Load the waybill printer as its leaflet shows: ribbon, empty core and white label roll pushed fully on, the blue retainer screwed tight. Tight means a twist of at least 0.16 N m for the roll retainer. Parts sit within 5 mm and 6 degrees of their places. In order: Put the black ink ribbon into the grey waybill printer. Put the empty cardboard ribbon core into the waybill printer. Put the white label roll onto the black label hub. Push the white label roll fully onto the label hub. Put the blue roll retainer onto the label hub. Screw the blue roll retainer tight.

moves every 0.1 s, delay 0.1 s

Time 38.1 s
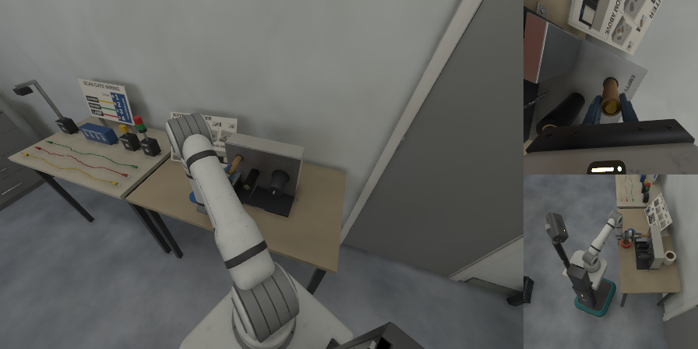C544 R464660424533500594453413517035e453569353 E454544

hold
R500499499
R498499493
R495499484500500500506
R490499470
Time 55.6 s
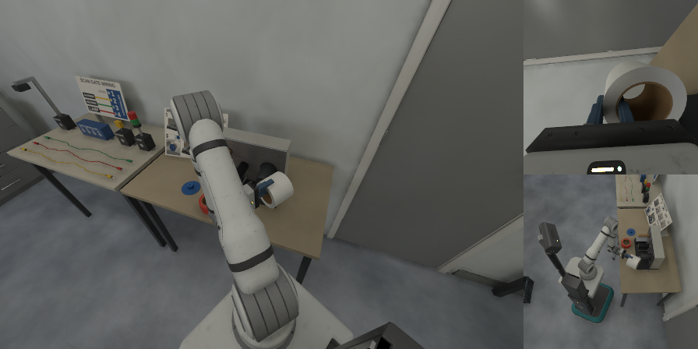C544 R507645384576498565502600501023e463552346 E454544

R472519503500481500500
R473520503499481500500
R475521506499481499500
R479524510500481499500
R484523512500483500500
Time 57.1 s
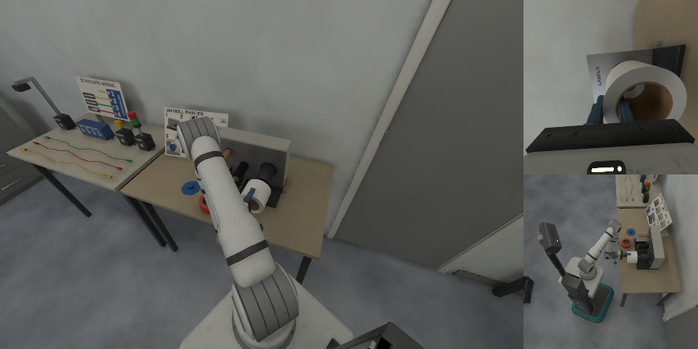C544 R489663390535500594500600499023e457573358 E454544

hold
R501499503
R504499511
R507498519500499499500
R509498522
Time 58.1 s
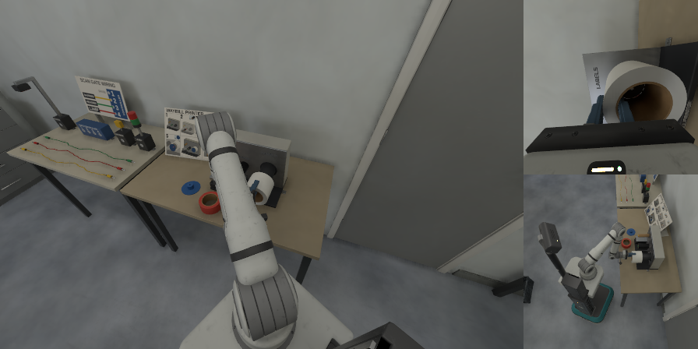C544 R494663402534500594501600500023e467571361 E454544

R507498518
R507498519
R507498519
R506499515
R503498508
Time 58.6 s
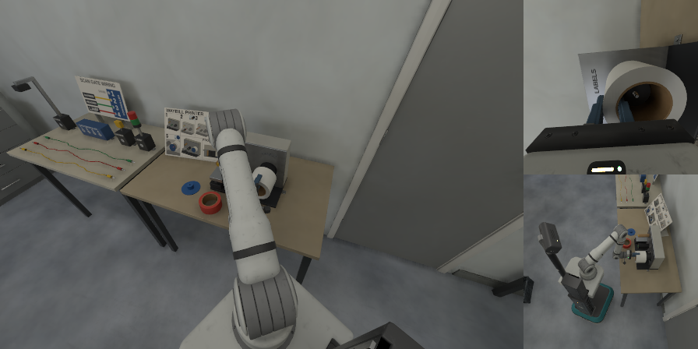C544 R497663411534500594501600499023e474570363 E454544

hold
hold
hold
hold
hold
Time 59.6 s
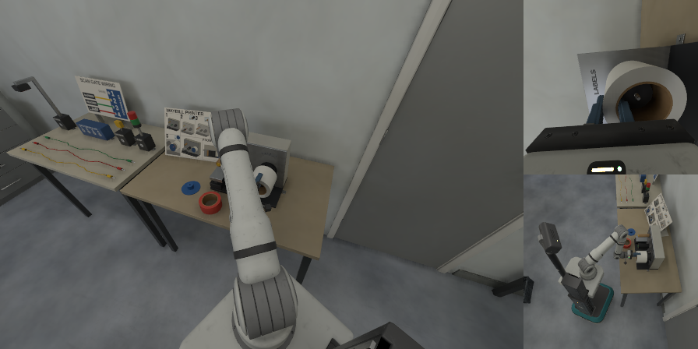C544 R497663413534500594501600499023e475570363 E454544

R500499500500500500511
hold
hold
hold
R499500497500500500504
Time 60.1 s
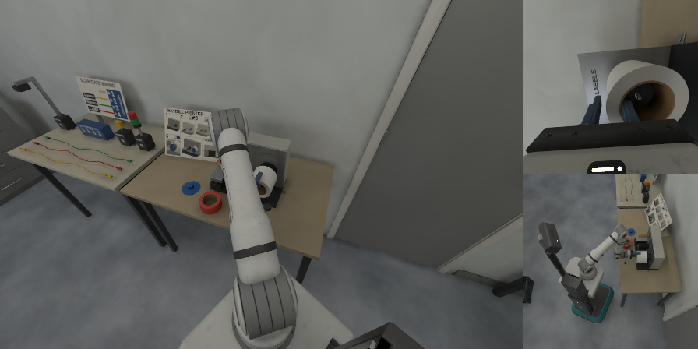C544 R497663413534500594501600499034e475570363 E454544

R497500490
R494500482500500500526
R492500477
R492502477500500500536
R493508479
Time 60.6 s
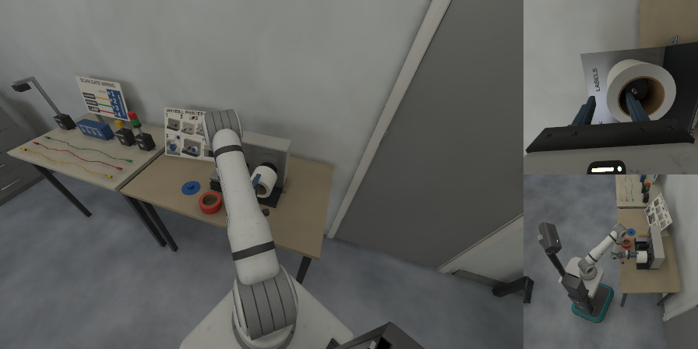C544 R495663406534500594501600499060e472570362 E454544

R495515484500500500522
R498525492
R500527500501501500506
R503522506
R504512511
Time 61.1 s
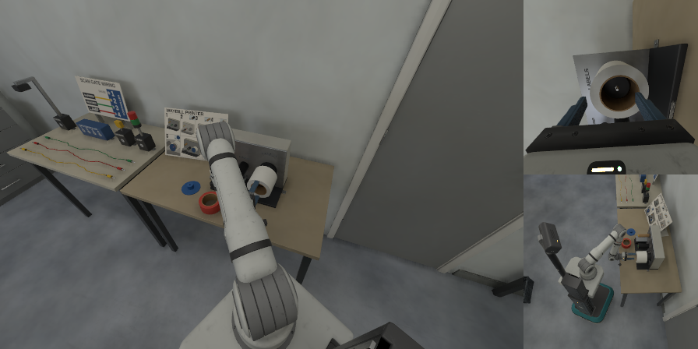C544 R493673401534500594501600500088e465581365 E454544

R506505514
R506501516
R507499519
R507500521
R507500520
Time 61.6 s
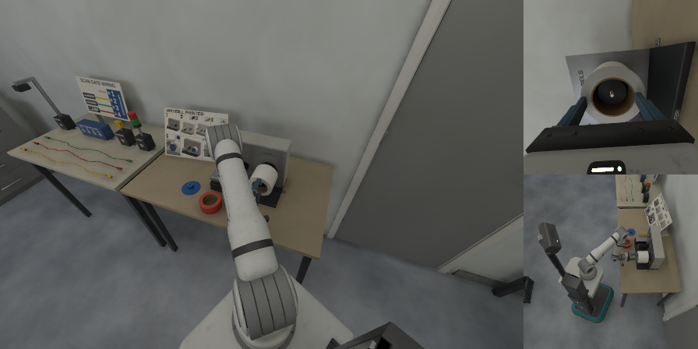C544 R496675409535500594501600500088e470583368 E454544

R506500516
R505499512
R503499509
hold
R501500503
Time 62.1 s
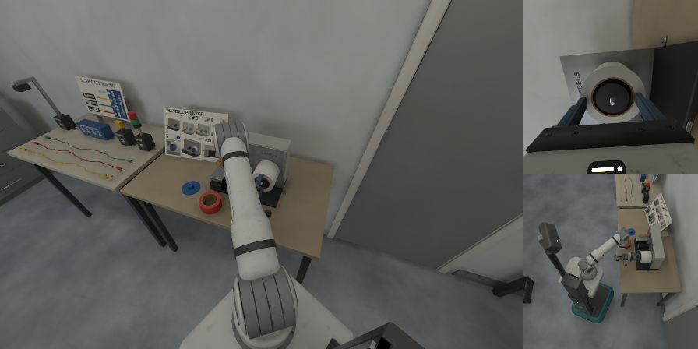C544 R498675415535500594501600500088e475582369 E454544

hold
hold
R497500492
R493500481
R486501471499501501500
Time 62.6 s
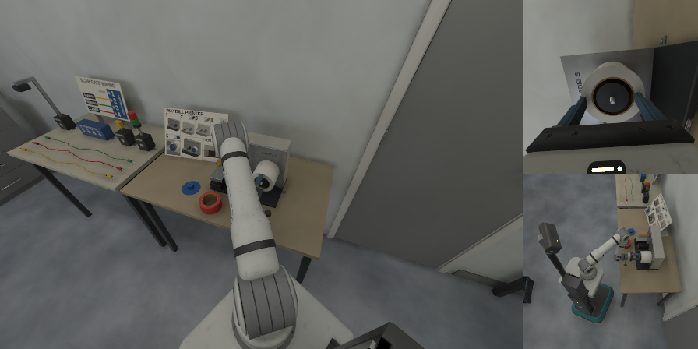C544 R497675413535500594501600500088e475582368 E454544

R481500471499502502500
R475501481497506504500
R470502493495509507500
R465502504493512510500
R463502508492513512495
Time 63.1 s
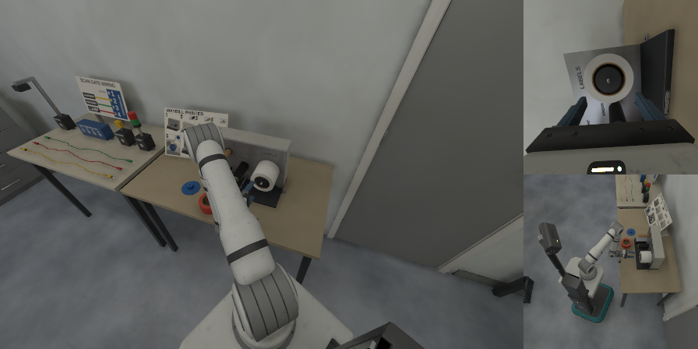C544 R486675404542507590493600495088e458580361 E454544

R463502512492514512500
R463502513491514513490
R464503514491513513500
R464502514491512513496
R465503514492512513500
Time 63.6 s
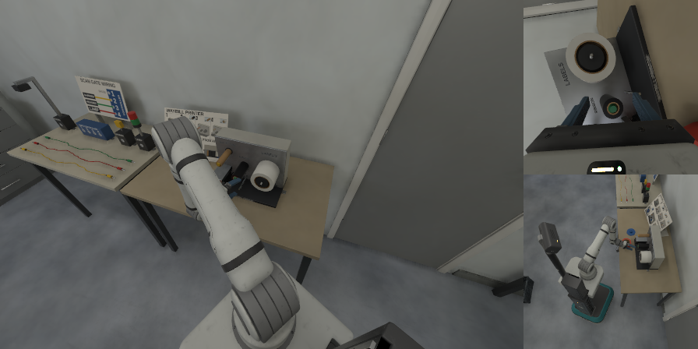C544 R468677410558530576470594485075e447569349 E454544

R464502514492512514496
R465503514492511514500
R465503514491511515495
R465504514491510515500
R464503513492510515496
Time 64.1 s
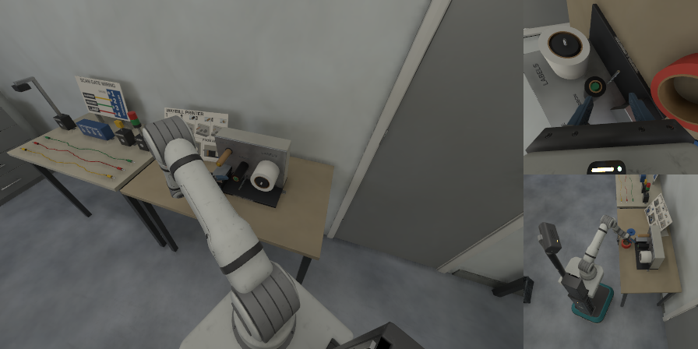C544 R450678417562554557445582482065e444567345 E454544

R465504512492510515500
R466504512492510515500
R467504512491509516500
R466503512492509516500
R467503511492508516500
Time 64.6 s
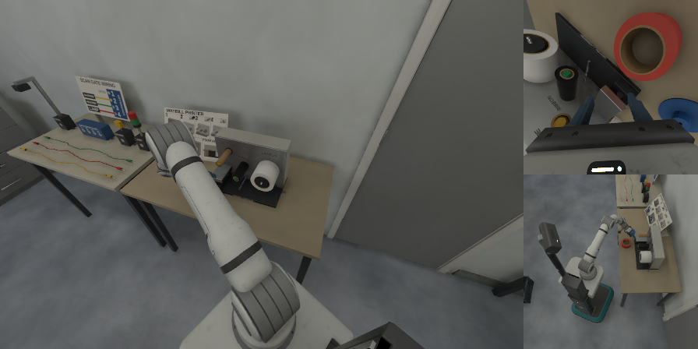C544 R433680423552576538423561483061e443571347 E454544

R467503510492508516500
R468504510491508516500
R468504511492508516500
R469506511492508516500
R469507511492508517500
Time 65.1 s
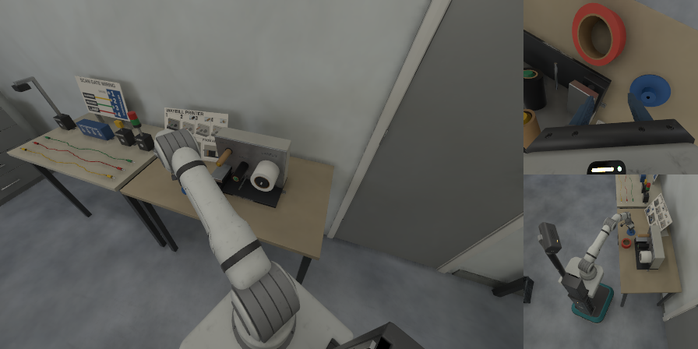C544 R416682429534592519408536488061e443579352 E454544

R471510510492507517500
R473512510492506517500
R476515509492506516500
R479518508493506514500
R486522505495504510500
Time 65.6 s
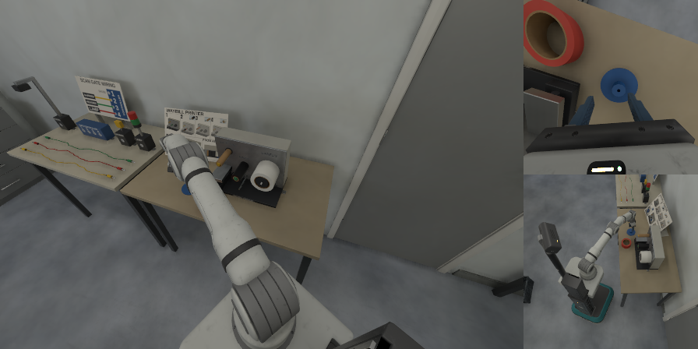C544 R402688434508600503400508497061e444594358 E454544

R492522503498502506500
R497514501499501503500
R500505500
hold
hold
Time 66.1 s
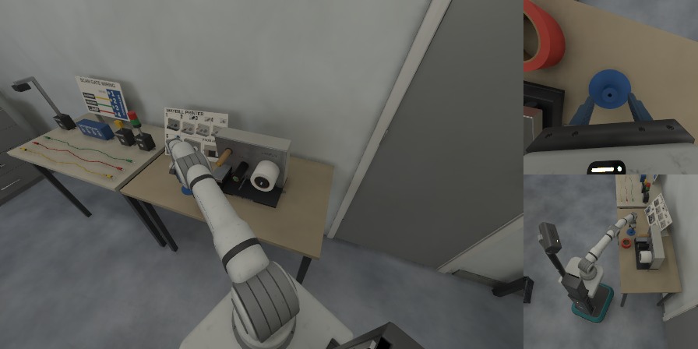C544 R399695435500600499400500500061e445605361 E454544

hold
hold
hold
hold
R500500500
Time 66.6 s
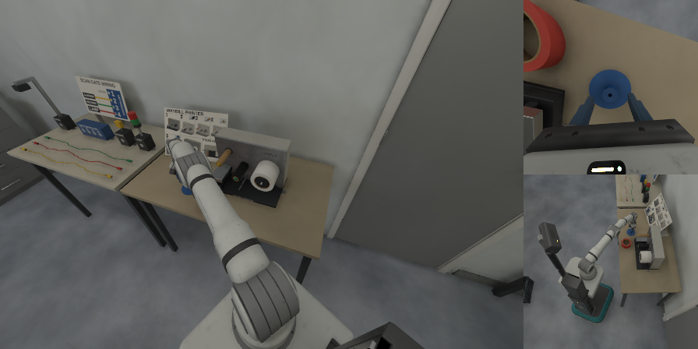C544 R399695435500600500400500500061e445604361 E454544

hold
hold
hold
hold
R501507502
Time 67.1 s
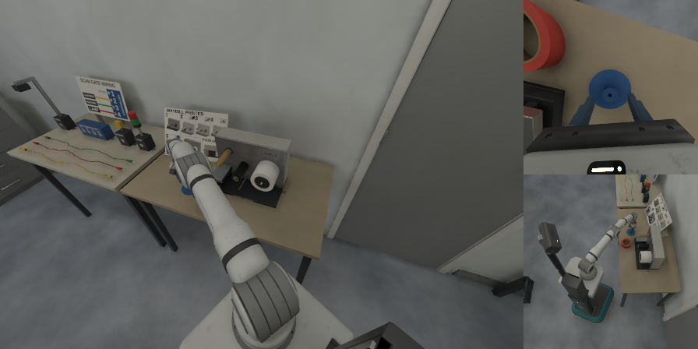C544 R399695435500600500400500500061e445604361 E454544

R502516503
R503523503
R502522502
R501519501
R500516500
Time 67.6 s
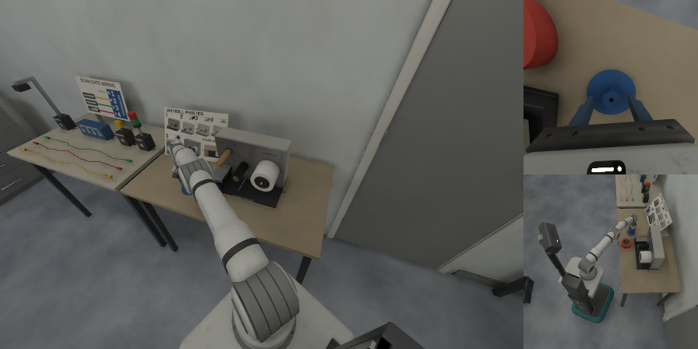C544 R400704436500600499400500500061e446612362 E454544

R500510500
R500504500
hold
R500500500500500500469
hold
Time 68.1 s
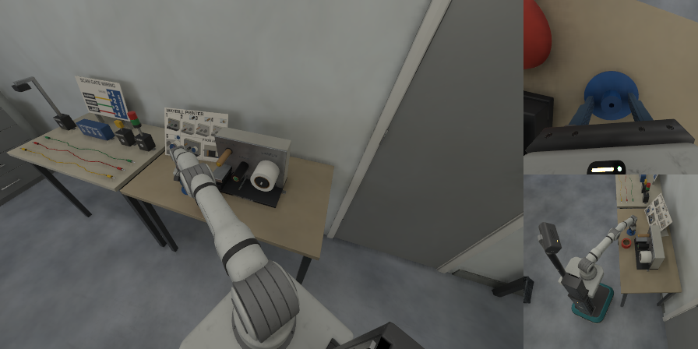C544 R400708436500600500400500500061e446617362 E454544

hold
hold
hold
hold
hold
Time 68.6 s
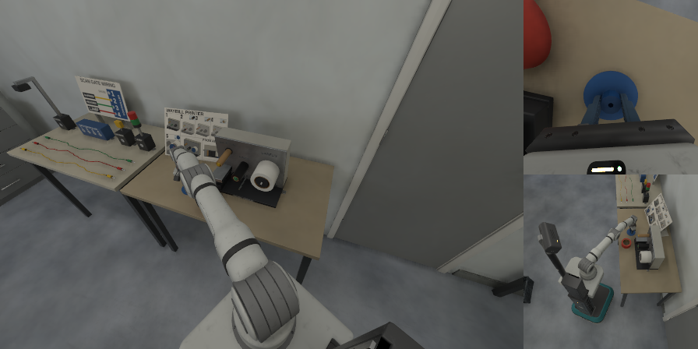C544 R400708436500600500400500500034e446617362 E454544

hold
hold
hold
R500487500
R502475498501499499500
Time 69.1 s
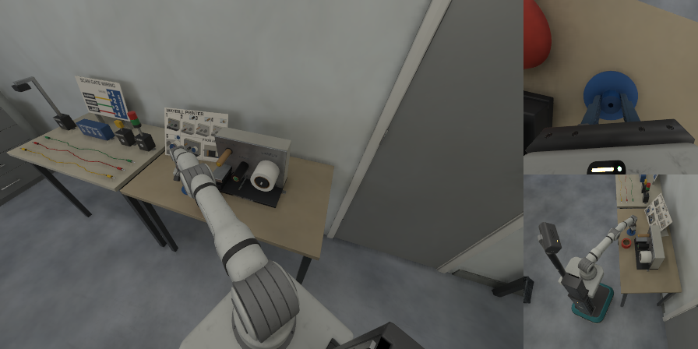C544 R400707436500600500400500500034e446617362 E454544

R507464494503497495500
R513465487504495490500
R519467482505493485500
R523472479506491483500
R527476478507490483500
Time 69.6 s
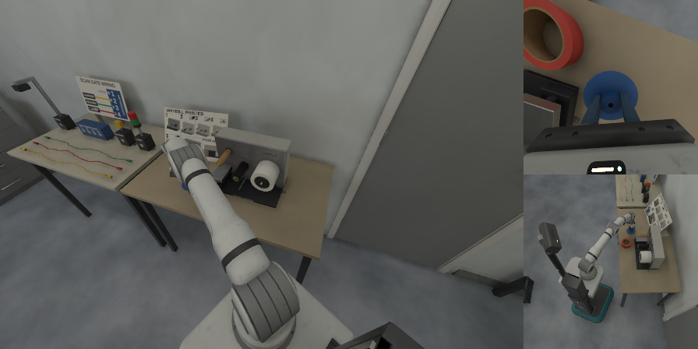C544 R406692431515599506401515493034e444596358 E454544

R529479479507490483500
R531482481508490483500
R532485483508490483500
R533488484508489483500
R534489486507489483500
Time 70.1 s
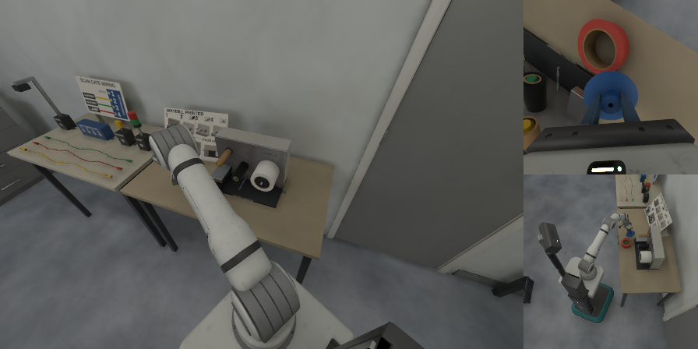C544 R421682421539589523412543480034e443575349 E454544

R535491488507489483500
R535492489507489483500
R535494489507489484500
R535494489507489484500
R535494490507489484500
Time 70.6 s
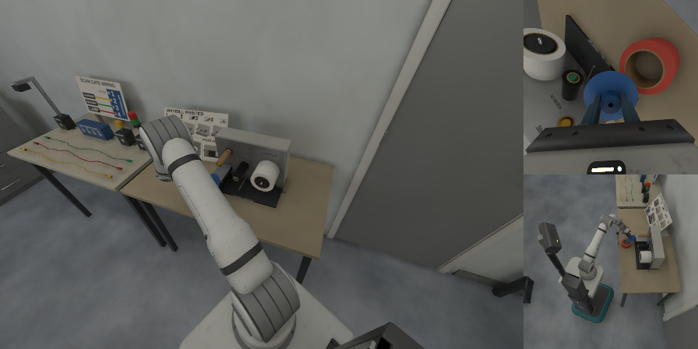C544 R438678415555572543433568471034e443565344 E454544

R534495490507489484500
R534495490507489484500
R535496490507489484500
R536496491507488484500
R536497491507488484500
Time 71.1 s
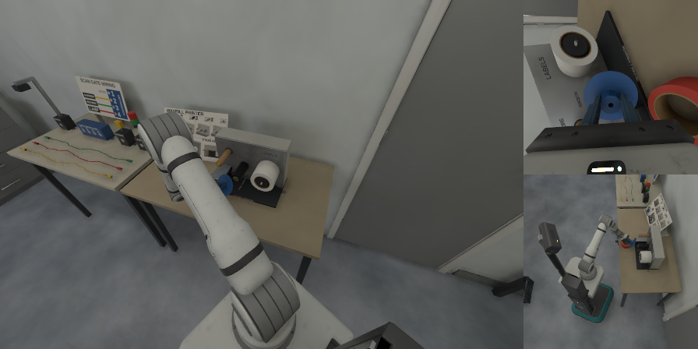C544 R455676410561549562460587470034e444563343 E454544

R536497492507488485500
R535497493507488485500
R535497494507487485500
R536499495507487485500
R537500495507487485500
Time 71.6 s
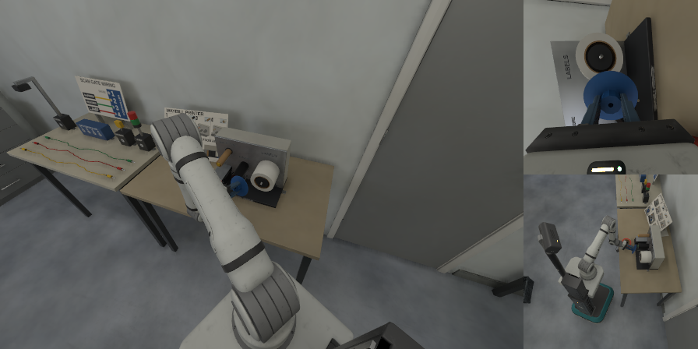C544 R473675407555526579491596475034e447566348 E454544

R537500496507487485500
R536500496507487486500
R535501497507487487500
R529501496506489489500
R521501497504492492500
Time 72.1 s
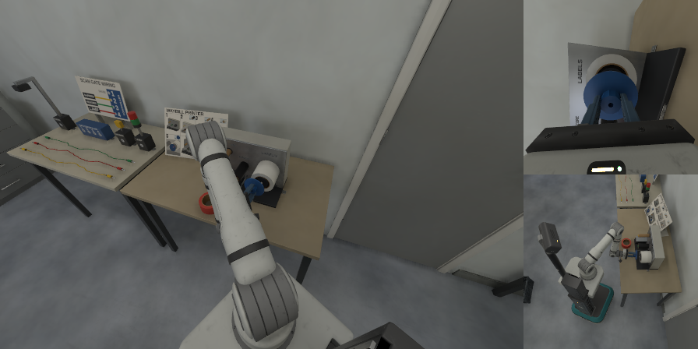C544 R490675405539505592519597487034e460579362 E454544

R511500498503496496500
R504500499
hold
hold
hold
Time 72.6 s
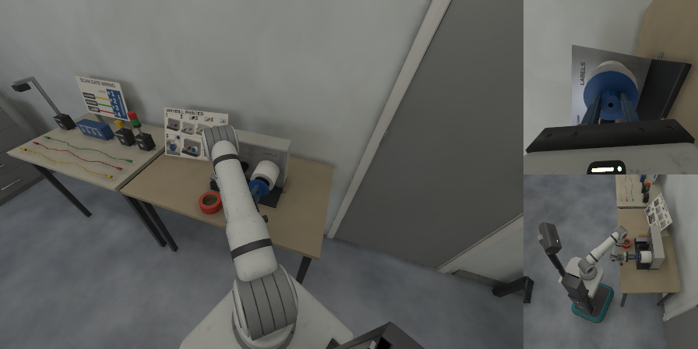C544 R494675404534500594524597491034e468584367 E454544

hold
hold
hold
R501500501
hold
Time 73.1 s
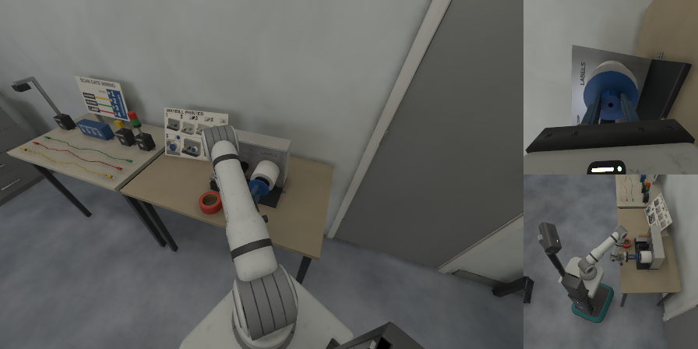C544 R494675404534500594524597491034e468584367 E454544

hold
hold
hold
R501500502
R501500504
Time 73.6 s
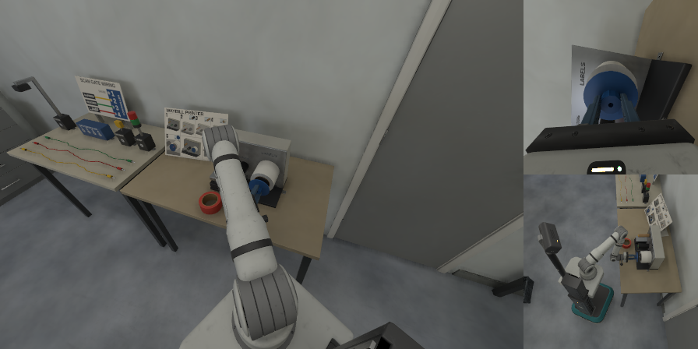C544 R495675404534500594524597491034e468584367 E454544

R502500505
R503500505499500500500
R503500505
R503499505
R502499505
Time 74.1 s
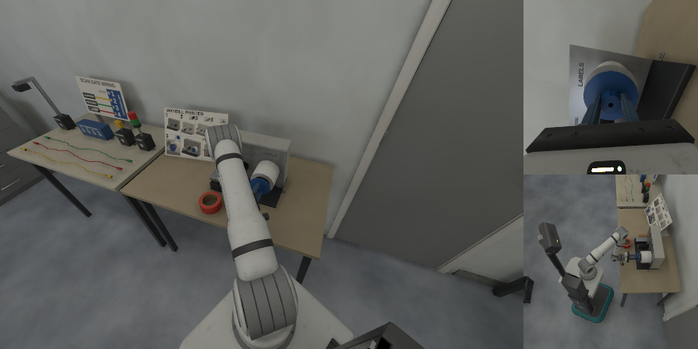C544 R496675407534501594524597491034e470584367 E454544

R502500505
R502500505
R502500505
R502499505
R502500505
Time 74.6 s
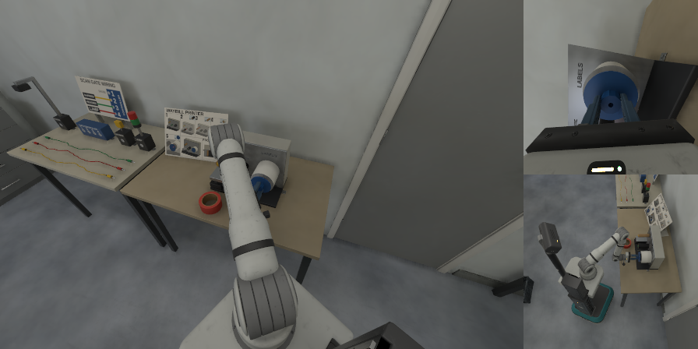C544 R497675409534501594524597491034e472583368 E454544

R502500505
R502500505
R502499505
R502500506
R503500508
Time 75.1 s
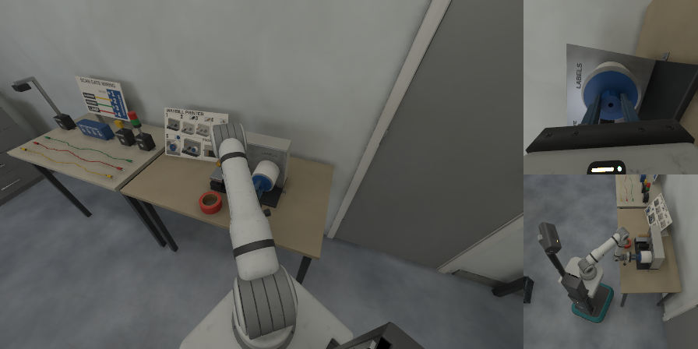C544 R498675412534501594524597491034e474583369 E454544

R501500500
hold
R500500500
hold
hold
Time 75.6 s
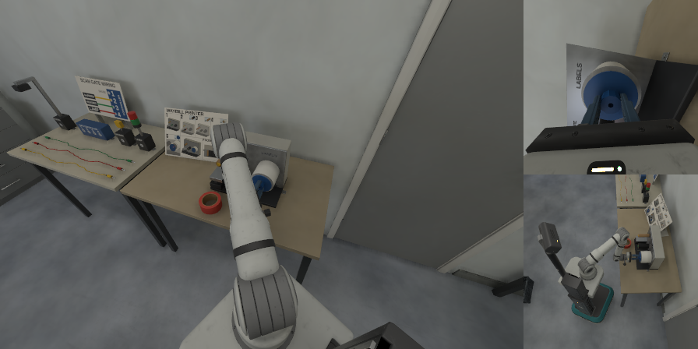C544 R497675412534500594524597491034e474583368 E454544

hold
R500500500508500522500
R500500500515500544500
R500500500520500556500
R500500500519500556500
